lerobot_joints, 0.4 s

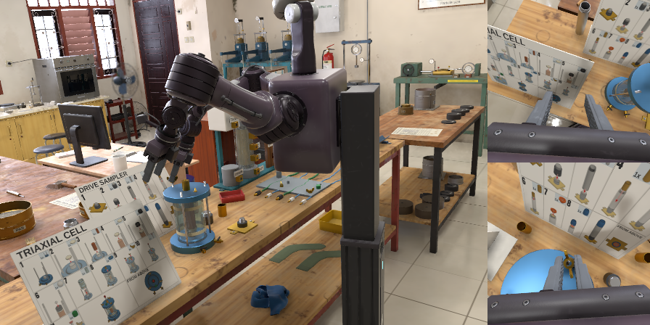R joints 100 27 -107 93 -59 -10 -45, 592 -59 253, 40 14 -91, 34 -94 0, 16. L joints -25 120 39 135 -65 -2 -22, 457 248 376, 50 0 -87, 0 -100 0, 50. Torso joints 813. Base. Camera -298 1284 759, 39 -88 -28, -92 -38 -8
{"right_j1.pos": 100.0, "right_j2.pos": 27.1, "right_j3.pos": -107.3, "right_j4.pos": 92.5, "right_j5.pos": -59.3, "right_j6.pos": -9.8, "right_j7.pos": -45.0, "right_grip.pos": 15, "left_j1.pos": -25.0, "left_j2.pos": 119.8, "left_j3.pos": 39.3, "left_j4.pos": 135.4, "left_j5.pos": -64.7, "left_j6.pos": -1.8, "left_j7.pos": -22.4, "left_grip.pos": 45, "t1.pos": 812.8, "forward.pos": 0.0, "left.pos": 0.0, "turn_left.pos": 0.0}

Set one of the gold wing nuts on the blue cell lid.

{"right_j1.pos": 99.6, "right_j2.pos": 26.5, "right_j3.pos": -107.3, "right_j4.pos": 91.5, "right_j5.pos": -59.4, "right_j6.pos": -9.1, "right_j7.pos": -45.3, "right_grip.pos": 0, "left_j1.pos": -25.1, "left_j2.pos": 119.9, "left_j3.pos": 39.3, "left_j4.pos": 135.3, "left_j5.pos": -64.7, "left_j6.pos": -1.8, "left_j7.pos": -22.5, "left_grip.pos": 45, "t1.pos": 812.7, "forward.pos": 0.0, "left.pos": 0.1, "turn_left.pos": 0.0}
